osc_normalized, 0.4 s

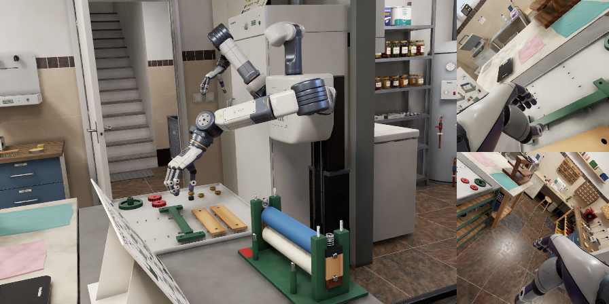R 194 -596 379, 0 0 -100, 100 0 0, 96, tips 15 -12 123, 21 106 124, 4 106 125, -13 107 122, -28 104 102. L 625 284 136, -1 1 -100, -100 -9 1, 40, tips 15 -19 124, 21 -74 125, 4 -74 125, -12 -75 121, -27 -77 109. Base. Camera 914 1488 501, -34 -92 -20, -93 36 -6

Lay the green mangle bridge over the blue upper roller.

[0.000, 0.000, 0.000, 0.000, 0.000, 0.000, -1.00, 0.000, 0.000, 0.000, 0.000, 0.000, 0.000, 0.000, 0.000, 0.000, 0.000, 0.000, 0.000, 0.000, 0.000, 0.000, 0.045, -0.162, -0.298, -0.004, 0.004, -0.121, 0.18, 0.000, 0.000, 0.000, 0.000, 0.000, 0.000, 0.000, 0.000, 0.000, 0.000, 0.000, 0.000, 0.000, 0.000, 0.000, 0.000, 0.000, 0.000]
